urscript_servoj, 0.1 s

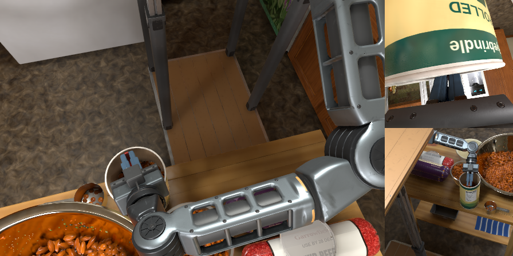R joints -4 67 97 90 55 78 -90, 536 -404 243, -82 -16 -54, 19 -98 1, 8. Torso joints 480. Camera 741 -336 838, -38 13 -92, 26 97 3
servoj([-0.0657, 1.1768, 1.6930, 1.5764, 0.9653, 1.3568, -1.5645])
rq_move(234)
set_torso([0.480])

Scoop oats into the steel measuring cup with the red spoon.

servoj([-0.0599, 1.1789, 1.7167, 1.5742, 1.0045, 1.3330, -1.5610])
rq_move(240)
